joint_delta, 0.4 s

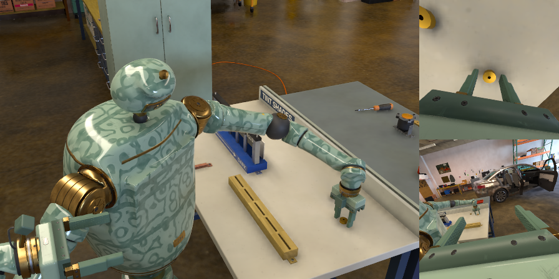R joints -3 48 74 132 -76 99 -47, 255 -350 478, 59 81 -7, 81 -58 3, 110. L joints 68 51 -79 58 -124 87 44, 522 464 17, 0 0 -100, 89 -46 0, 47. Torso joints 389. Base. Camera 717 -744 1025, -45 73 -51, 86 51 -2

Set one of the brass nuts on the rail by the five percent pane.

L501499500499500501499453 B500500500
